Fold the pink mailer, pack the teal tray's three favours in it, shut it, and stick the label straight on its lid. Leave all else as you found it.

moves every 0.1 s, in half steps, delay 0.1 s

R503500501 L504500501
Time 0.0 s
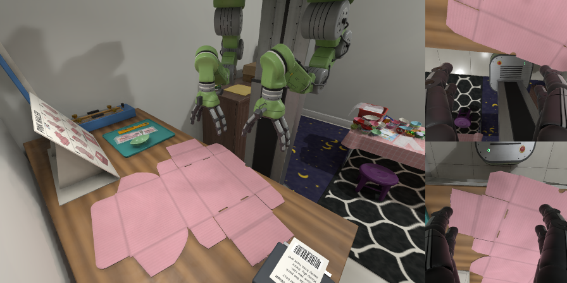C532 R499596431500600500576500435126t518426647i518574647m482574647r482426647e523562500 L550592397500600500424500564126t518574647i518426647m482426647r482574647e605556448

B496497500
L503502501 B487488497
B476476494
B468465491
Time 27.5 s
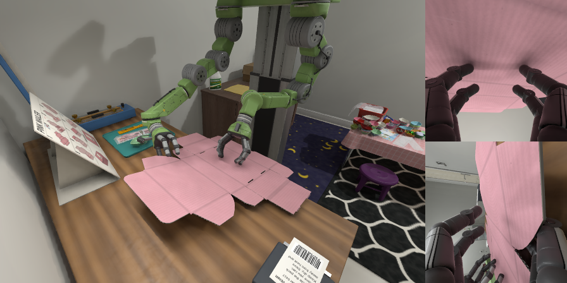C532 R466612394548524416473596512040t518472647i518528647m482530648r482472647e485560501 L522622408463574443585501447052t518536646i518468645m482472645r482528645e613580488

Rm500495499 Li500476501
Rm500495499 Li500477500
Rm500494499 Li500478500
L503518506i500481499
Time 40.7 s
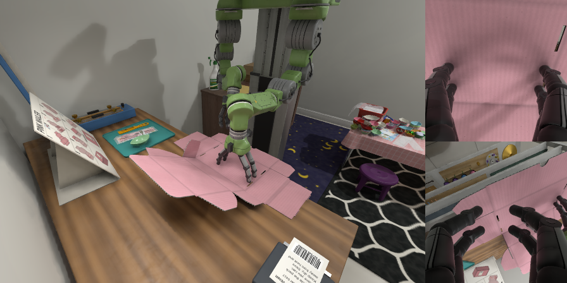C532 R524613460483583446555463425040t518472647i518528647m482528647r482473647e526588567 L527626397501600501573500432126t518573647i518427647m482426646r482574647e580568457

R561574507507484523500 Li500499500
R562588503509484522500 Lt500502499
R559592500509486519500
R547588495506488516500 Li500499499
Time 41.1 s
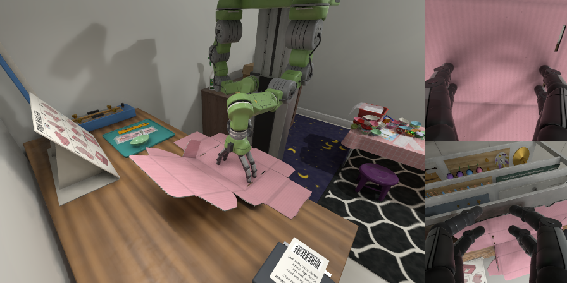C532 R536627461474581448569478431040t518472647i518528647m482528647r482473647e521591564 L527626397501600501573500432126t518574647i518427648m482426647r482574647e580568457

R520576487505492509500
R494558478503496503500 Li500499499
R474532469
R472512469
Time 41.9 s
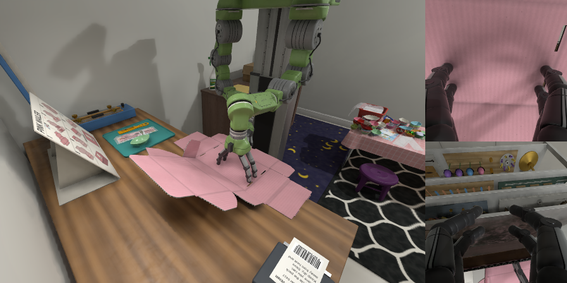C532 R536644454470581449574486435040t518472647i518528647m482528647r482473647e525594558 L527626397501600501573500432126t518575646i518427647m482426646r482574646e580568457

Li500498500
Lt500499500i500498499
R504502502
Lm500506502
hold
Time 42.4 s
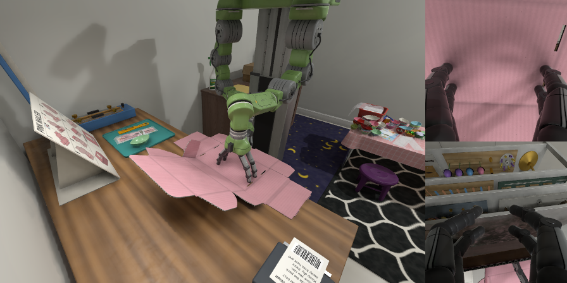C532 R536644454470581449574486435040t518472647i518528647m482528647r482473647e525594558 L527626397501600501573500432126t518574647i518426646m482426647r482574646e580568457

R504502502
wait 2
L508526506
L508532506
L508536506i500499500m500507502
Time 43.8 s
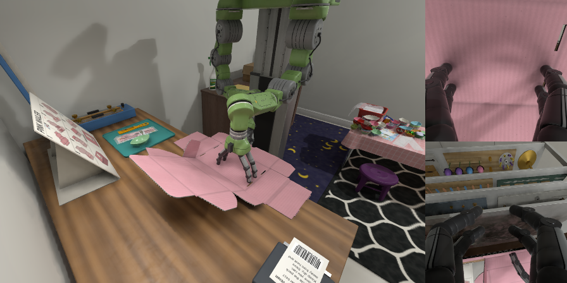C532 R537636454471581450574486434040t518472647i518528647m482527647r482473647e525593557 L527627397500600500573500431126t519575646i518426646m482425646r482574646e580568457

R495438483500502500500 Li500500501
R488438478m500501499 Lm500509504r500501500
R480444472
R472450466i500499500 Lm500509503
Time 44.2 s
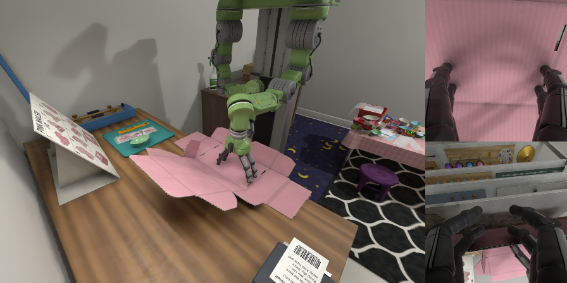C532 R534623450470581450573486433040t518472647i518528647m482526646r482473647e527591553 L527626397500600500573500431126t519574646i518425647m482425647r482574647e580568457

R465460459m500502500
R461470457499500496500t500503500i500497500m500499501r500503500 Li500501499
R456474461498498489500t500504499i500494499m500496500r500506499
R451478467499496482500t500513496i500482494m500482495r500520494
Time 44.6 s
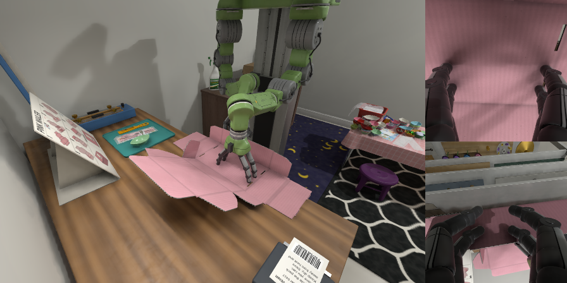C532 R527616443472582450573484434036t518474647i518526647m482526647r482473647e529591548 L527626397500600500573500432126t519575646i518426647m482426647r482575647e580568457

R448492467498492477500t500523491i500468486m500468486r500533486 Lm500509503
R448506467497492473500t500524490i500467484m500466484r500533484 Lt499497501
R448520469497492470500t500523489i500470483m500470483r500529483 L510542508
R452526474498492472500t500517492i500479489m500475486r500524487 Li500501501r500499500
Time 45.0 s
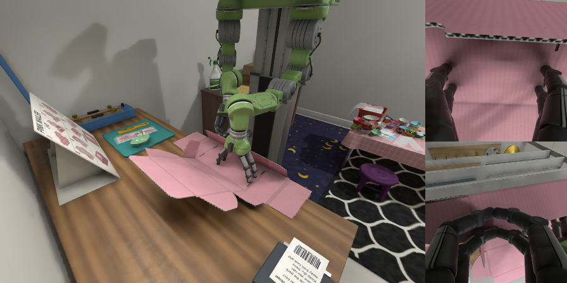C532 R515615436493584447572467439000t518492641i518502638m482506640r482496639e529590543 L527627397500600500573500432126t519575646i518425646m482425646r482574647e580568457

R470522484498494483500t500511496i500487495m500483492r500515494 Lr500500499
R492512500499498493500t500492505i500511508m500508506r500489507 Lm500510503r500500499
R514502533502500496500t500493504r500489507 Lr500500501
R531498567502498493500t500495504 Lt498497502i500502501r500500501
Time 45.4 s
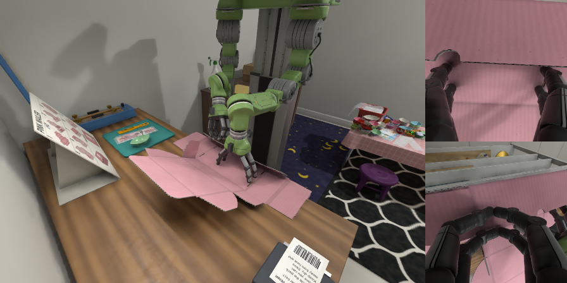C532 R512615436502584445570460441000t518489644i518505643m482510644r482497641e528590542 L527627397500600500573500432126t519574646i518425646m482425646r482574646e580568457

R529512585503496492500t500501499i500498499m500497498r500498501
R519532589508496488500t500516492i500477487m500478488r500519490 Lm500510504
R505548585513496488500t500526485i500464476m500464477r500533479 L511542509m500510504
R495554578515496489500t500521488i500471480m500471481r500528481 Lt498496501i500502501r500499500
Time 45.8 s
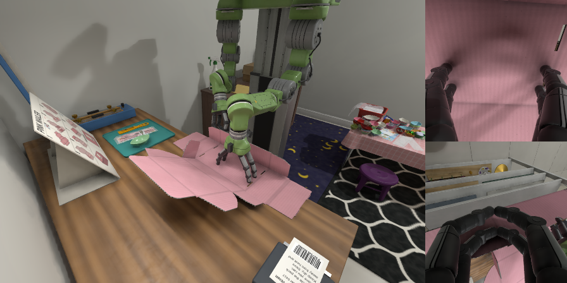C532 R516619456510585449569457441000t518492643i518502641m482506642r482496642e533589561 L527626397500600500573500432126t518575647i518426646m482426646r482575647e580568457

R483542556515498492500t500513493i500481489m500480488r500519488 Lm500511504
R472524531512498495500t500492504i500511506m500509505r500490505
R459504502509500498500t500492503i500510505m500509504r500490504
R453490481t500494501i500507502m500506502r500494502 Lr500499501
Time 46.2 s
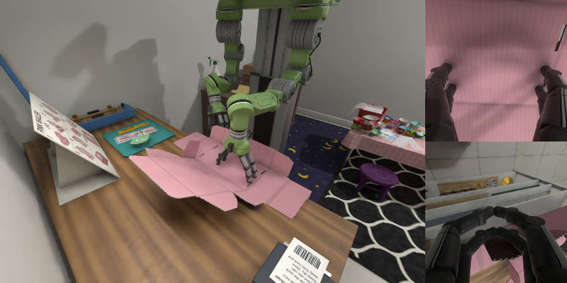C532 R510624464514588455567458439004t518487646i518508645m482510645r482491645e535588562 L527627397500600500573500432126t518575646i518425646m482425646r482575646e580568457

R453486464504500499500t500503498i500496498m500496498r500504498 Li500503502r500498501
R461488454t500514494i500481490m500481490r500519491 Lm500511505
R473488446503500497500t500523488i500469480m500468480r500531481 Lt498495502
R484488444503500497500t500524485i500468475m500467476r500533476
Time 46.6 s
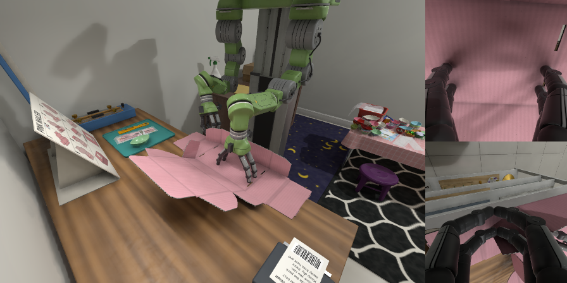C532 R502621457516589457567458439000t518492643i518503642m482506642r482495642e531588552 L527626397500600500573500432126t518575646i518425647m482425647r482574646e580568457

R498488442t500517490i500476484m500475484r500525484 Lm500512504
R513486440501498499500t500510494i500485491m500484491r500516490 Lt499495502
R528486445503498497500t500503498i500494497m500493497r500507496
R540490452503500497500t500496501i500504502m500503501r500497501 Li500503501
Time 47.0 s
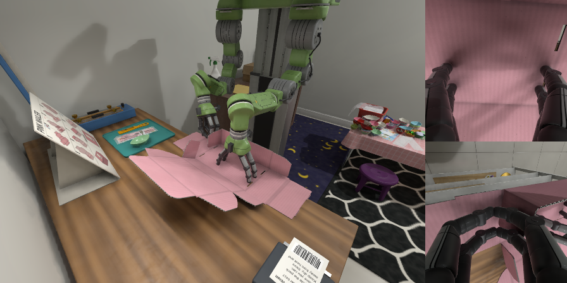C532 R502618445518589458567458439000t518492643i518502641m482505642r482495642e525587540 L527626397500600500573500432126t518575646i518426647m482426647r482574646e580568457

R551496461503500497500t500493502i500509504m500508503r500493503
R558502469503500497500 Lm500512503
R560510480503500497500t500502499i500499499m500497498r500503498
R558518490503498497500t500518492i500479487m500477487r500523487 Li500504501r500497501
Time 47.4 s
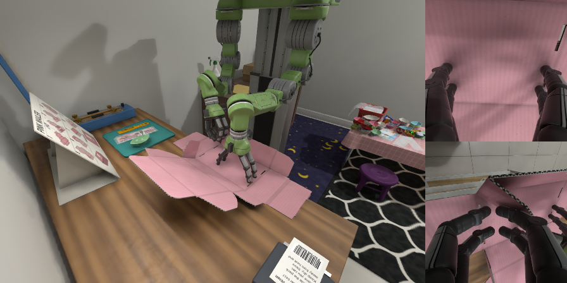C532 R513616437519590460566458438007t518485645i518508644m482512645r482489645e525585534 L527626397500600500573500432126t518575646i518426647m482426646r482575646e580568457

R538514495t500529483i500465473m500463473r500537473
R514508498501500499500i500469476m500467476r500533475
Rt500518489i500476483m500475483r500525482 Lt498494502
Rt500511494i500485491m500483490r500517490
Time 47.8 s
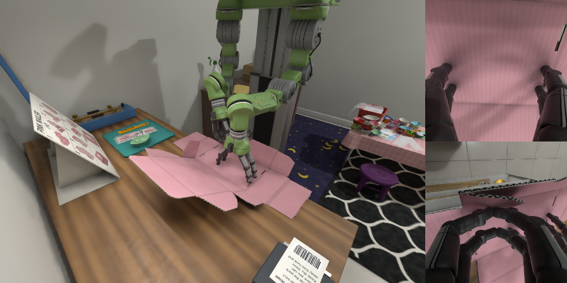C532 R519618436521590461566458438000t518492642i518501640m482505641r482496641e526585534 L527627397500600500573500432126t518575646i518425646m482425646r482575646e580568457

Rt500504498i500494497m500492496r500508496 Lm500513505r500497502
Rt500497501i500503502m500501501r500499501
Rt500492503i500510505m500508504r500491504 Li500505502
Rm500508503r500492503
R501506499t500501500i500499500m500498499r500502499
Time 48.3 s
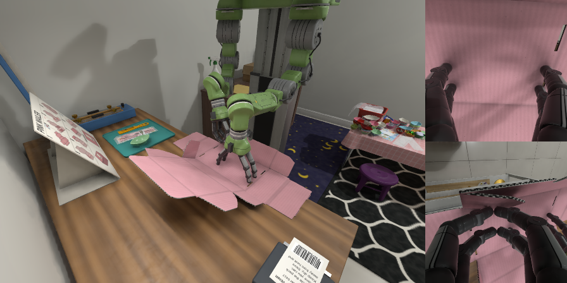C532 R519618436521590461566458438004t518487644i518507644m482510644r482491644e526585534 L527627397500600500573500432126t518575646i518425646m482425646r482574647e580568457

Rt500517492i500477486m500477487r500523487 Lr500496501
Rt500528483i500462471m500462473r500538472
Ri500468475r500532475 Lt499493502
Rt500517490i500477484m500475484r500525483 Lt499493503i500506503m500514505
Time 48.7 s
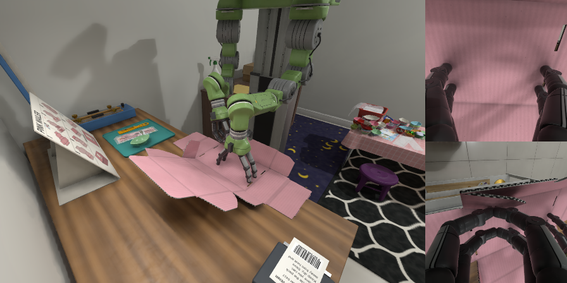C532 R519618436521590462566458438000t518492642i518501640m482505641r482496641e526585534 L527627397500600500573500432126t518574646i518425646m482425646r482574646e580568457

Rt500510494i500485491m500484490r500516490
Rt500504498i500494497m500492496r500508496
Rt501497501i500503502m500502501r500498501
R501506499t501492503i500511505m500509504r500491504
Li500506502
Rt500496502i500504502m500503502r500497502 Lm500515504
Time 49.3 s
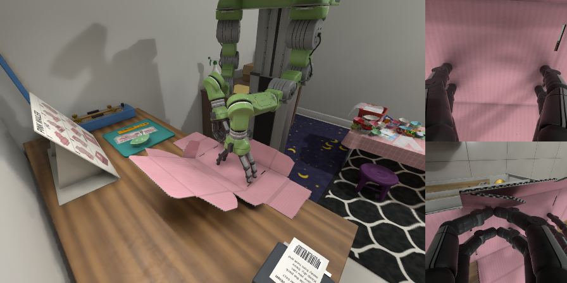C532 R519618436521590461566458438000t518489643i518505643m482508642r482493642e526585534 L527626397500600500573500432126t518574647i518425647m482425647r482574646e580568457

Rt500513494i500481489m500481490r500519490
Rt500526486i500465476m500465477r500535477 Lr500496502
Rt500528483i500464472m500464473r500536473 Li500507502m500515505
Rt500519488i500474482m500472481r500528481
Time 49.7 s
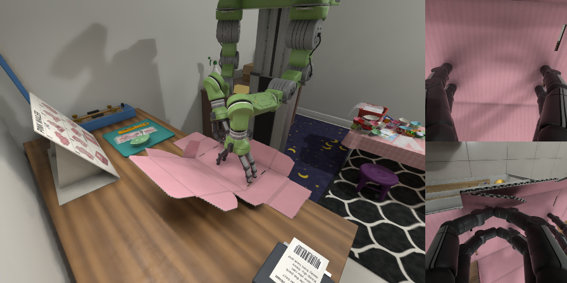C532 R519618436521590462566458438000t518491642i518502640m482506641r482495641e526585534 L527626397500600500573500432126t518575647i518426646m482426646r482575646e580568457

Rt500513493i500483490m500481489r500519489
Rt500506497i500491496m500489495r500511495
Rt500499500i500500501m500498500r500502500
Rt500492503i500509505m500508504r500492504 Lr500495502
Ri500510504m500508503r500492503 Li500507503
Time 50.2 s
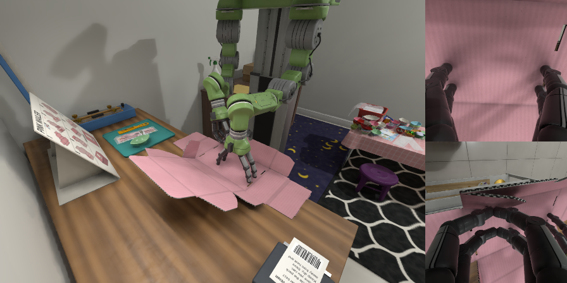C532 R519618436521590461566458438000t518490643i518503641m482507642r482494642e526585534 L527626397500600500573500432126t518575647i518426646m482426646r482575647e580568457

Rt500497501i500505502m500503501r500497501
Rt500513493i500482489m500481489r500519489
Rt500526485i500465475m500465476r500535475
Rt500526484i500465473m500466475r500534474 Li500507503
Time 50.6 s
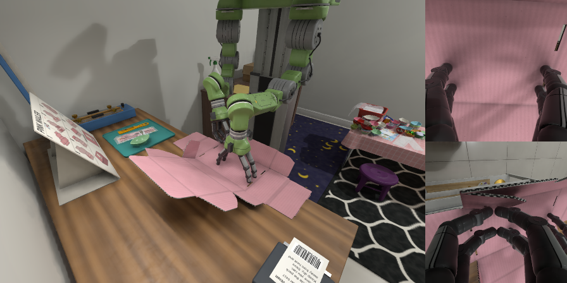C532 R519618436521590462566458438000t518491642i518502641m482506641r482495641e526585534 L527626397500600500573500432126t518575647i518426646m482426646r482574647e580568457

Rt500518490i500476483m500475483r500525482
Rt500511494i500484490m500483490r500517490 Lm500516505
Rt500504498i500493497m500492496r500508496
Rt500497501i500502502m500501501r500499501 Lr500494502
Rt500491503i500510505m500510504r500491504 Lt499493502
Rm500509504
Rt500499500i500501500m500500501r500500501
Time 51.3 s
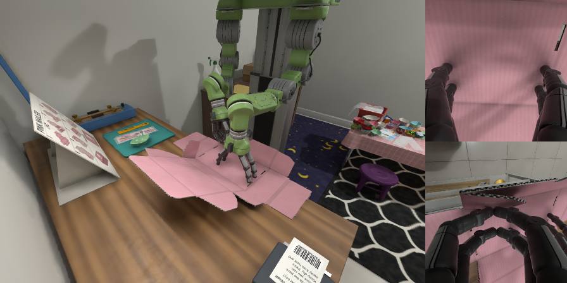C532 R519618436521590461566458438000t518489643i518505642m482508642r482493642e526585534 L527626397500600500573500432126t518575647i518426647m482426646r482574646e580568457

Rt500514494i500481489m500481490r500519490
Ri500480489m500479490r500520490 Lm500516506
Rt500513495i500483491m500482491r500518491
Rt500514494i500482490m500479489r500520489
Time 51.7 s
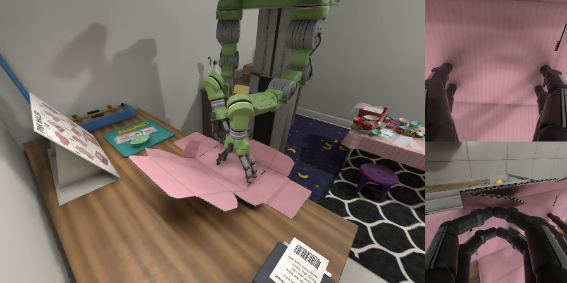C532 R519618436521590462566458438000t518491642i518502641m482506641r482495641e526585534 L527626397500600500573500432126t518575646i518426647m482426646r482574646e580568457

Rt500517492i500477486m500475486r500525485
Rt500520489i500473482m500471482r500529481 Lt498493503i500508503
Rt501523487i500470478m500469478r500532478
Rt501521487i500472479m500470479r500530478 Lm500517505
Rt500515492i500479487m500478486r500523486 Lm500516504
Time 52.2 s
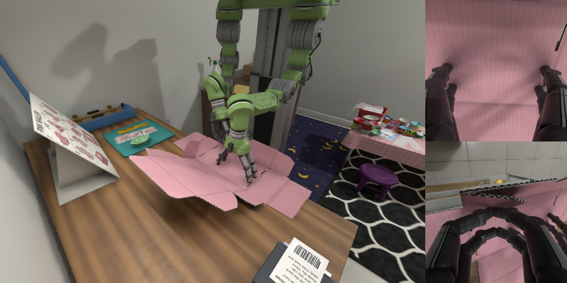C532 R519618436521590462566458438000t518492643i518502641m482505642r482496642e526585534 L527626397500600500573500432126t518575647i518426647m482426647r482574646e580568457

Rt500508495i500488493m500486492r500514492
Rt500501499i500497499m500496498r500505498
Rt500494502i500507503m500505502r500495502
Rt500493503i500509504m500507503r500493503 Lr500493503
Rt500494502
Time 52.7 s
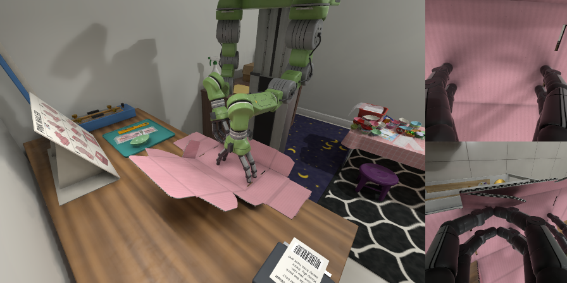C532 R519618436521590461566458438003t518488644i518507644m482509644r482492644e526585534 L527626397500600500573500432126t518575647i518426647m482426646r482574646e580568457

Rt500507496i500489494m500489494r500511494 Lt499493502
Rt500522488i500470480m500471481r500529481 Li500507502
Rt500529483i500462471m500462472r500537472
Rt500522487i500472478m500470478r500530478
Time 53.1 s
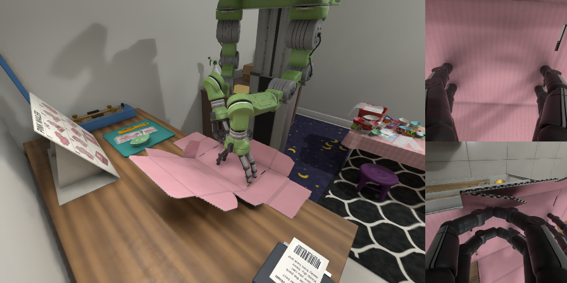C532 R519618436521590462566458438000t518492642i518502641m482506641r482496641e526585534 L527626397500600500573500432126t518575646i518426647m482426646r482574647e580568457

Rt500515492i500479487m500478487r500522486
Rt500508495i500488493m500487493r500514492 Lm500516505
Rt501501499i500497498m500496498r500505498
Rt501494502i500506503m500505503r500495503
Rt500492502i500510504m500508503r500492503 Lt499493503i500508503
Ri500508504
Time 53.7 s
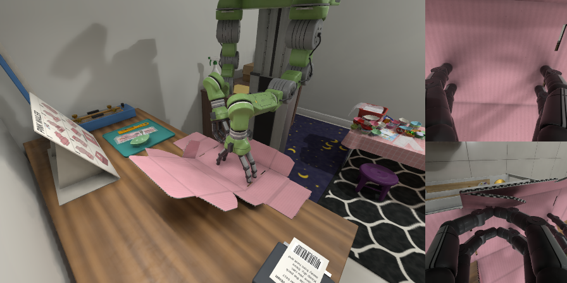C532 R519618436521590461566458438000t518490643i518504642m482507642r482494642e526585534 L527626397500600500573500432126t518575646i518426646m482426646r482574647e580568457

Rt500504499i500493497m500493497r500507497
Rt500520491i500473484m500473485r500527485 Lr500492502
R494502500i500473484m500473485r500527485
R466492510499500501500t500510496i500487493m500486493r500514493
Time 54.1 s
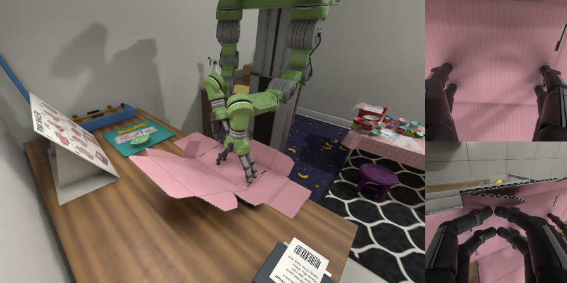C532 R519618436521590462566458438000t518491642i518502641m482506642r482495642e526585534 L527626397500600500573500432126t518574647i518426646m482426646r482574647e580568457

R437486523496500504500t500512495i500483491m500481491r500518491
R445492526t500517491i500477485m500475485r500525485 Lr500493503
R475500514t500520489i500473482m500471482r500529481
R497504503501502501500t500521488i500472480m500470480r500530479
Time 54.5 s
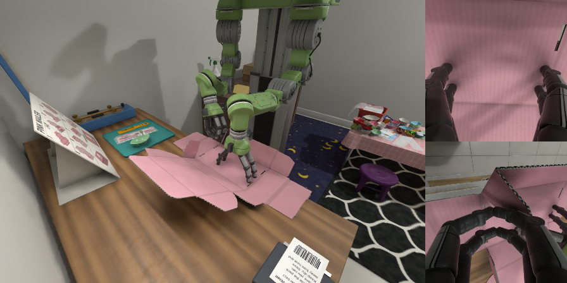C532 R509616440519589459567458439000t518492643i518502642m482505642r482495642e525585536 L527626397500600500573500432126t518574647i518426646m482426646r482574646e580568457

Rr500530480
Rt500517491i500478486m500476485r500524485
R501502499t500510495i500486492m500484491r500516491
R500502500t500503499i500495498m500494497r500507497
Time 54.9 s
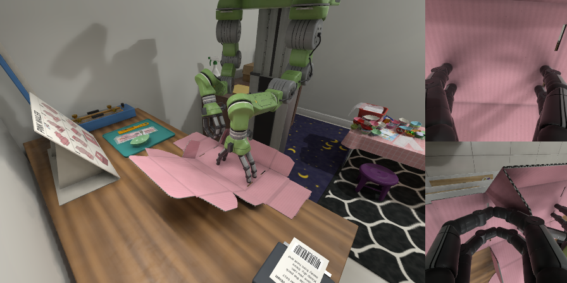C532 R508616441519590460566458438000t518492643i518502641m482505642r482496642e525585537 L527626397500600500573500432126t518574647i518426646m482426646r482574646e580568457

R487504515t500496501i500505502m500504501r500497501 Li500508503
R470504533499500501500t500494501i500508503m500506502r500494502 Li500508504
R464510549497502506500t500495501r500494502 Lm500517506
R467518562494502511500t500505498i500494497m500493497r500507497
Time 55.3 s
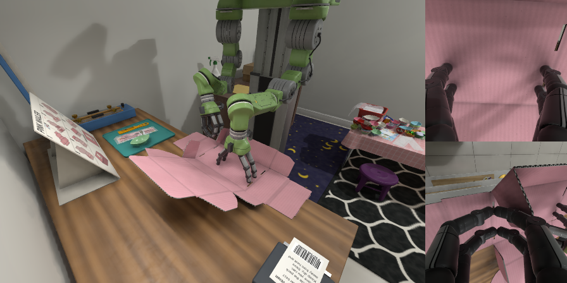C532 R505615445518589459566458438001t518488644i518505643m482509643r482493643e525585539 L527626397500600500573500432126t518574647i518426647m482426646r482574646e580568457

R483524564488504516500t501518491i500475485m500475486r500524486
R495524559483508523500t501528483i500463472m500463473r500537472
R502524555480510529500t500523486i500470477m500468477r500532476 Lm500516505
R505524555479508530500t500516491i500478485m500477485r500524484 Lt500494502i500508502
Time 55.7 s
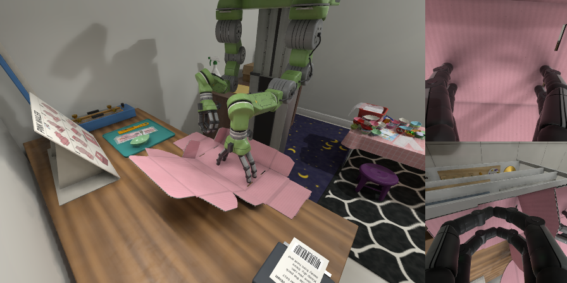C532 R500619458506587451569461439000t519492642i518502641m482505642r482495642e533588556 L527626397500600500573500432126t518574647i518426647m482426647r482574646e580568457

R503524554479508530500t500509495i500487492m500485492r500515491 Lr500492503
R502524552480510529500t500502498i500496498m500494497r500506497 Lm500516504
R502542541482508527500t500495501i500505502m500504501r500497501
R503564524483504523500t500493502i500509504m500508503r500492503 Li500507502
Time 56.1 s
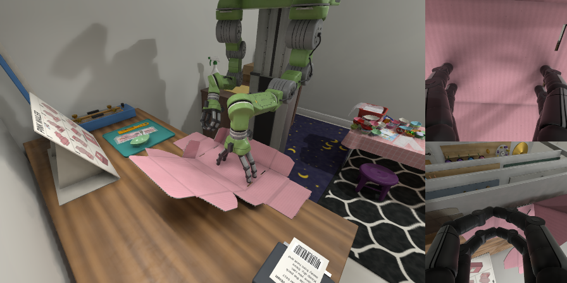C532 R500622470485578439573468440000t519491642i518502641m482506642r482495642e543586579 L526626397500600500573500432126t518575647i518426647m482426647r482574646e580568457

R502584509485502519500
R500594497486500518500t500506498i500492496m500492496r500508496
R488578478490498512500t500521489i500472482m500472483r500528482 Lm500515505
R472550463494496508500t500529483i500462471m500462472r500538471 Lt499493502
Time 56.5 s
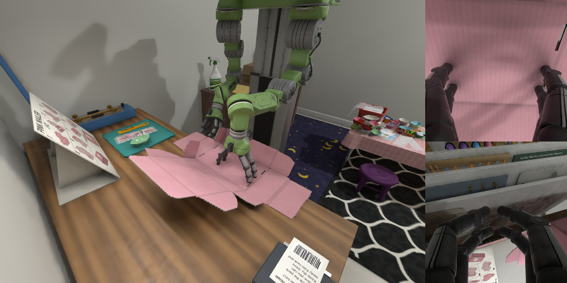C532 R499637473473567431577473442006t518486644i518508644m482511644r482490644e544585590 L526626397500600500573500432126t519575646i518426646m482426647r482574646e580568457

R471512459494492505500t500522487i500471478m500470478r500531478 Li500507503r500492504
R480480467493486504500t500515491i500479486m500478486r500523486
R490456477492480500500t500509495i500488493m500486493r500514493
R495444480492478494500t500502499i500497499m500495498r500505498 Lr500492503
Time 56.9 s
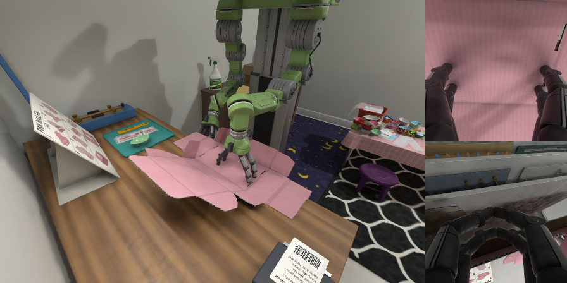C532 R493640466474562426582474449000t518492642i518501640m482505641r482495641e547589582 L527626397500600500573500432126t518574646i518426646m482426647r482574647e580568457

R495442480496478484500t500495502i500506503m500505502r500496502
R490444474502480476500t500492503i500510505m500509504r500491504 Lr500492502
R489450470508484471500i500509504m500508503r500492503
R491454470513488467500t500506497i500492496m500491496r500508496
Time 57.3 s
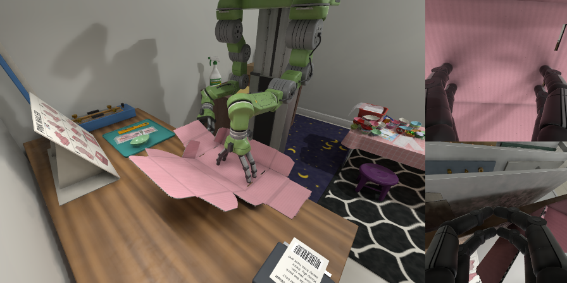C532 R492628462492561421586464463003t518487644i518506643m482510643r482492643e550590572 L526626397500600500573500432126t518574646i518426647m482426647r482574647e580568457

R500460470520494468500t500522489i500472482m500471483r500529483
R507464469525500471500t500530482i500462470m500462472r500539471
R511466465530502473500t500522487i500471478m500470478r500531477
R513466464529504476500t500514491i500479486m500478486r500523485
